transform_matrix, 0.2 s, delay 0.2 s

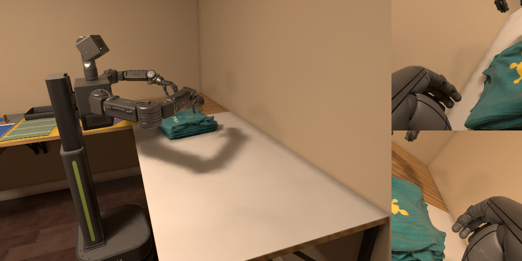R 559 -161 198, 26 33 -91, 57 70 42, 49, tips 13 9 104, 18 70 105, 3 70 105, -11 70 103, -24 72 92. L 551 259 199, 27 -33 -91, -60 68 -42, 49, tips 13 -9 105, 17 -70 105, 3 -70 105, -10 -70 102, -23 -72 92. Base. Camera 48 -1414 601, 35 86 -37, 92 -39 -5
right matrix: -0.778 0.574 0.256 0.559 0.629 0.703 0.332 -0.161 0.010 0.419 -0.908 0.198; gripper: 0.049; thumb: 0.013 0.009 0.104; index: 0.018 0.070 0.105; middle: 0.003 0.070 0.105; ring: -0.011 0.070 0.103; little: -0.024 0.072 0.092
left matrix: -0.756 -0.597 0.269 0.551 -0.655 0.682 -0.326 0.259 0.012 -0.423 -0.906 0.199; gripper: 0.049; thumb: 0.013 -0.009 0.105; index: 0.017 -0.070 0.105; middle: 0.003 -0.070 0.105; ring: -0.010 -0.070 0.102; little: -0.023 -0.072 0.092
base: 0.000 0.000 0.000

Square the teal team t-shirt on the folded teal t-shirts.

right matrix: -0.816 0.497 0.297 0.590 0.579 0.694 0.429 -0.158 0.007 0.522 -0.853 0.168; thumb: 0.013 0.008 0.104; little: -0.023 0.072 0.092
left matrix: -0.795 -0.520 0.312 0.582 -0.607 0.675 -0.421 0.257 0.008 -0.524 -0.852 0.169; thumb: 0.013 -0.008 0.105; ring: -0.010 -0.071 0.102
